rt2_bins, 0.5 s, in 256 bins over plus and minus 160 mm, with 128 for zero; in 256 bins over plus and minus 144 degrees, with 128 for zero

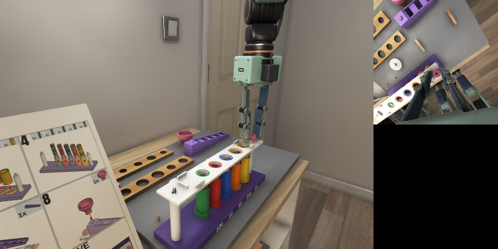R 410 -75 158, -1 1 -100, -38 -92 -1, 30. Base. Camera 193 414 345, 64 -70 -32, -74 -67 -1

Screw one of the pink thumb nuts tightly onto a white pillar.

0 128 128 130 128 127 183 199 128 128 128
